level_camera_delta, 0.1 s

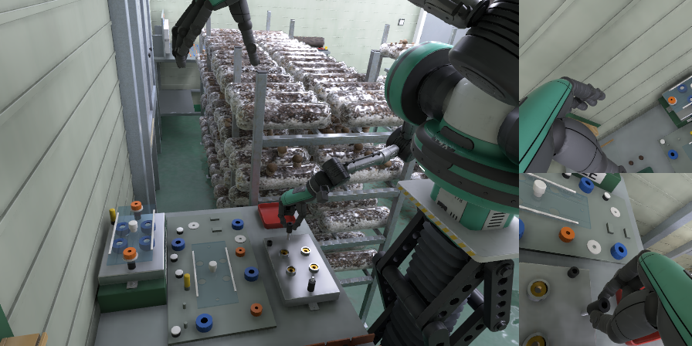R 129 634 835, 0 100 -1, -96 0 30, 5, tips 16 32 124, 16 58 125, 6 45 63, -10 43 56, -22 42 51. L -58 113 577, 0 100 0, 98 0 22, 96, tips 15 12 123, 21 -106 124, 4 -106 125, -13 -107 122, -28 -104 102. Base. Camera 720, 3 48 87, 100 -6 0

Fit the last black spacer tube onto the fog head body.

R500505500500500500495t501511497i502490497m500500500r500500500l501500500 L500500500 B500500500
